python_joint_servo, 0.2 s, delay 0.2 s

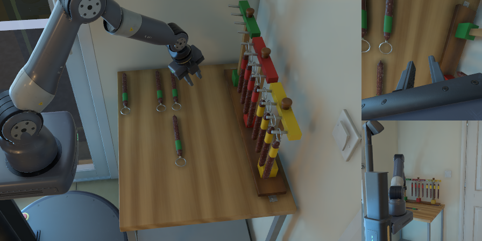R joints -26 46 79 -1 33 88, 581 257 141, 34 15 -93, 80 47 37, 29. Torso joints 536. Base. Camera 412 -746 1078, 8 65 -75, 99 -11 1
arm.servo_j([-0.462, 0.798, 1.386, -0.024, 0.580, 1.532])
arm.gripper.move(0.029)
torso.move(0.536)
base.move(0.000, 0.000, 0.000)

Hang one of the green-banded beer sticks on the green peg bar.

arm.servo_j([-0.439, 0.840, 1.386, 0.322, 0.630, 1.445])
